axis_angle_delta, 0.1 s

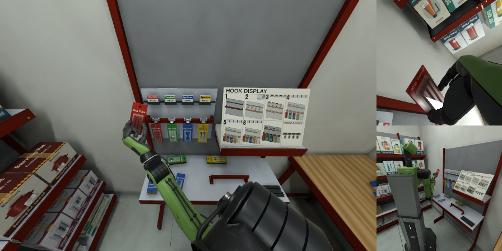R 571 -201 505, 68 -61 41, 47 79 39, 25, tips 14 19 124, 15 73 126, 7 45 62, -10 43 56. Base. Head -44 38. Camera 111 -61 832, 56 -55 -62, -70 -71 0

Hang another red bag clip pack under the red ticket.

position: 0.0 0.1 0.0; rotation: 0.13 0.23 -0.96 0.1; gripper: 1.0; thumb: 0.1 1.1 -0.2; index: 0.0 -1.1 -0.2; middle: 0.0 0.0 0.0; ring: 0.0 0.0 0.0
base: 0.0 0.0 -3.2
head: 0.1 0.0
